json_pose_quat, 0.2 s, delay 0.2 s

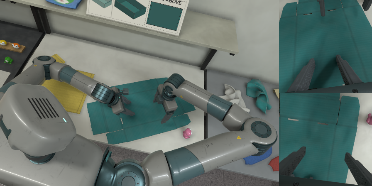R 481 -305 832, 3 1 -100, -83 -55 -3, 111. L 469 -154 779, 33 -49 -81, -83 -56 0, 60. Base. Camera -39 -209 1745, 54 3 -84, 28 -95 14
{"right": {"position": [0.481, -0.305, 0.832], "rotation": [0.012, -0.881, 0.472, -0.008], "gripper": 0.111}, "left": {"position": [0.469, -0.154, 0.779], "rotation": [0.145, 0.839, -0.448, 0.272], "gripper": 0.060}, "base": [0.000, 0.000, 0.000]}

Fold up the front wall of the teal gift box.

{"right": {"position": [0.455, -0.322, 0.810], "rotation": [0.008, -0.883, 0.468, -0.007], "gripper": 0.084}, "left": {"position": [0.468, -0.155, 0.771], "rotation": [0.144, 0.839, -0.453, 0.265]}}
